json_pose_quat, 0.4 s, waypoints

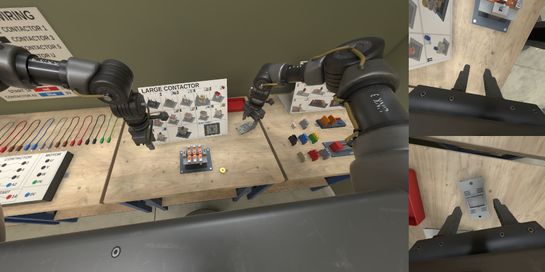R 595 -319 59, 0 0 -100, -94 -35 0, 68. L 447 171 166, 0 0 -100, -100 0 0, 30. Base. Head -7 55. Camera 122 -9 648, 57 -7 -82, -12 -99 0
{"right": {"position": [0.595, -0.319, 0.059], "rotation": [0.000, 0.823, -0.568, -0.001], "gripper": 0.068}, "left": {"position": [0.447, 0.171, 0.166], "rotation": [0.002, 0.707, -0.708, 0.002], "gripper": 0.030}, "base": [0.000, 0.000, 0.000], "head": [-0.121, 0.959]}

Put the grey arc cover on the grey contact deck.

{"right": {"position": [0.595, -0.319, 0.054], "rotation": [0.000, 0.822, -0.569, 0.000]}, "left": {"position": [0.461, 0.271, 0.153], "rotation": [0.001, 0.707, -0.708, 0.000]}, "head": [-0.120, 0.958]}
